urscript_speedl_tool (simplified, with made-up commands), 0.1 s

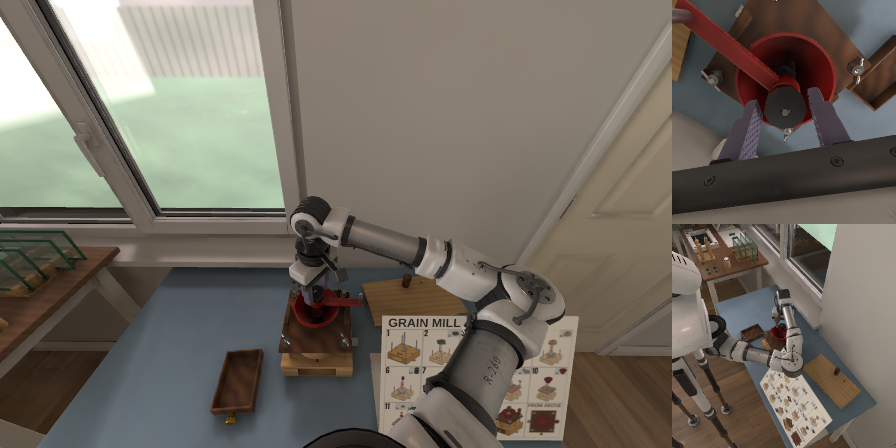R -48 479 361, -1 100 0, -59 -1 -81, 46. Base. Camera 724, 0 60 80, 100 0 0

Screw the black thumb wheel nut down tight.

speedl(in_tool([0.000, 0.000, 0.000, 0.00, 0.00, -0.03]), a=5)
rq_move(240)
set_base([0.000, 0.000, 0.00])
